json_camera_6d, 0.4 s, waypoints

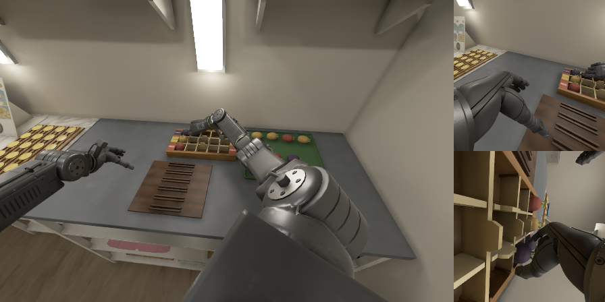R -162 -100 881, -33 1 94, -91 28 -32, 35, tips 12 7 104, 12 72 106, 6 36 62, -8 34 53, -18 33 47. L -347 29 589, 49 31 82, 66 49 -57, 81, tips 13 10 103, 18 -89 104, 3 -90 105, -11 -90 102, -24 -88 86. Base. Head -54 45. Camera 1471, 0 -70 -71
{"right": {"position": [-0.162, -0.100, 0.881], "rotation": [0.264, 0.961, 0.085, -0.906, 0.277, -0.321], "gripper": 0.035, "thumb": [0.012, 0.007, 0.104], "index": [0.012, 0.072, 0.106], "middle": [0.006, 0.036, 0.062], "ring": [-0.008, 0.034, 0.053], "little": [-0.018, 0.033, 0.047]}, "left": {"position": [-0.347, 0.029, 0.589], "rotation": [0.574, -0.818, -0.036, 0.657, 0.487, -0.575], "gripper": 0.081, "thumb": [0.013, 0.010, 0.103], "index": [0.018, -0.089, 0.104], "middle": [0.003, -0.090, 0.105], "ring": [-0.011, -0.090, 0.102], "little": [-0.024, -0.088, 0.086]}, "base": [0.000, 0.000, 0.000], "head": [-0.944, 0.785]}

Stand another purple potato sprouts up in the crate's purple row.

{"right": {"position": [-0.112, -0.135, 0.845], "rotation": [0.074, 0.997, -0.020, -0.950, 0.064, -0.307], "gripper": 0.034, "thumb": [0.012, 0.007, 0.104], "index": [0.012, 0.072, 0.106], "middle": [0.006, 0.036, 0.062], "ring": [-0.008, 0.034, 0.056], "little": [-0.017, 0.033, 0.048]}, "left": {"position": [-0.347, 0.029, 0.590], "rotation": [0.574, -0.818, -0.036, 0.658, 0.487, -0.575], "gripper": 0.081, "thumb": [0.013, 0.010, 0.103], "index": [0.018, -0.089, 0.104], "middle": [0.003, -0.090, 0.105], "ring": [-0.011, -0.090, 0.102], "little": [-0.024, -0.088, 0.086]}, "base": [0.000, 0.000, 0.000], "head": [-0.943, 0.785]}
